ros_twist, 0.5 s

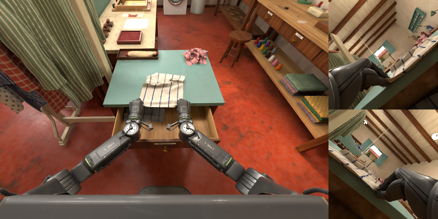R 569 -84 812, 75 1 -67, 67 1 75, 0, tips 13 30 106, 21 39 104, 6 41 107, -8 35 48, -18 35 43. L 568 130 814, 75 1 -66, -66 -1 -75, 0, tips 12 -36 105, 22 -40 105, 7 -43 106, -9 -35 47, -18 -34 43. Base. Head 0 54. Camera 125 0 1380, 58 0 -81, 0 -100 0

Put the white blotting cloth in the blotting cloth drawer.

right_twist: {linear: {x: -0.005, y: 0.000, z: 0.044}, angular: {x: 0.00, y: 0.06, z: 0.02}}
right_gripper: {position: 0.000}
right_thumb: {thumb_x: -0.001, thumb_y: -0.004, thumb_z: 0.003}
right_index: {index_x: 0.000, index_y: 0.001, index_z: 0.002}
right_middle: {middle_x: 0.001, middle_y: 0.000, middle_z: 0.003}
right_ring: {ring_x: 0.000, ring_y: 0.002, ring_z: -0.002}
right_little: {little_x: 0.000, little_y: 0.000, little_z: 0.000}
left_twist: {linear: {x: -0.004, y: -0.007, z: 0.044}, angular: {x: 0.00, y: 0.06, z: 0.00}}
left_gripper: {position: 0.000}
left_thumb: {thumb_x: 0.000, thumb_y: 0.005, thumb_z: 0.002}
left_index: {index_x: 0.002, index_y: -0.002, index_z: 0.001}
left_middle: {middle_x: 0.000, middle_y: 0.000, middle_z: 0.000}
left_ring: {ring_x: 0.001, ring_y: -0.002, ring_z: -0.001}
left_little: {little_x: 0.000, little_y: 0.000, little_z: 0.000}
cmd_vel: {linear: {x: 0.000, y: 0.000}, angular: {z: 0.000}}
head: {pan: 0.00, tilt: 0.00}
